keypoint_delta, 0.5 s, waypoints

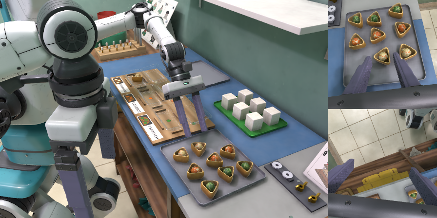R -116 355 322, 0 100 0, 9 0 100, 128. L 97 538 695, 27 80 -53, -89 -1 -46, 50. Base. Camera 616, -1 55 84, 100 1 0

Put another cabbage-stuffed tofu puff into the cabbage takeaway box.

R500500500 L508509487503499500503498500
